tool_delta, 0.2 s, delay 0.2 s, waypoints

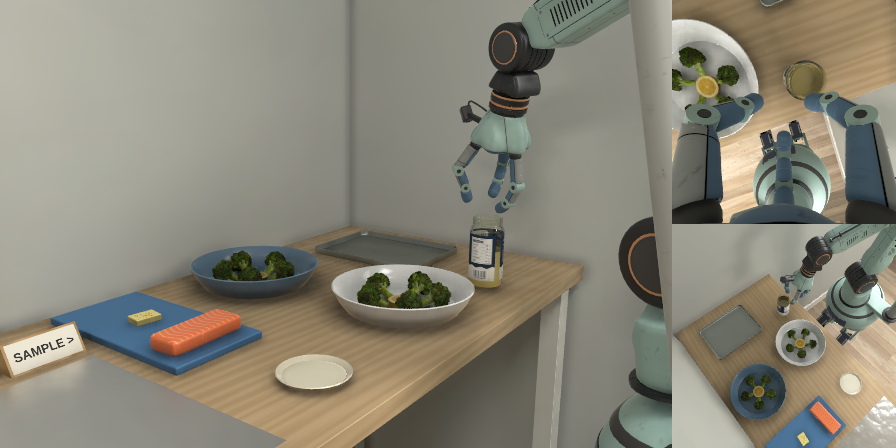R 254 214 1120, -10 96 26, 99 10 3, 49, tips 0 -33 147, 28 16 147, -28 16 147. Base. Camera 1238, 0 23 97, 100 1 0

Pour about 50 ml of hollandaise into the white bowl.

R516519504498509536499t500501500i501501500m500500500 B500500500
